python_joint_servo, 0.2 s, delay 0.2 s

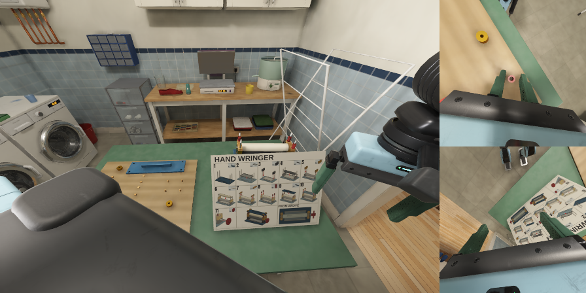R joints 101 29 -63 116 -76 114 -90, 346 -116 1193, 0 0 -100, 0 100 0, 110. L joints 82 122 -121 96 -60 68 -149, 4 583 881, -13 -49 -86, -97 25 0, 29. Torso joints 506. Base. Head 27 40. Camera 105 39 1441, 68 35 -64, 45 -89 0
right.servo_j([1.770, 0.515, -1.092, 2.028, -1.326, 1.996, -1.570])
right.gripper.move(0.110)
left.servo_j([1.431, 2.122, -2.108, 1.676, -1.049, 1.183, -2.599])
left.gripper.move(0.029)
torso.move(0.506)
base.move(0.000, 0.000, 0.000)
head.move(0.471, 0.697)

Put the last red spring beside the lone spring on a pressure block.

left.servo_j([1.441, 2.101, -2.141, 1.667, -1.055, 1.148, -2.606])
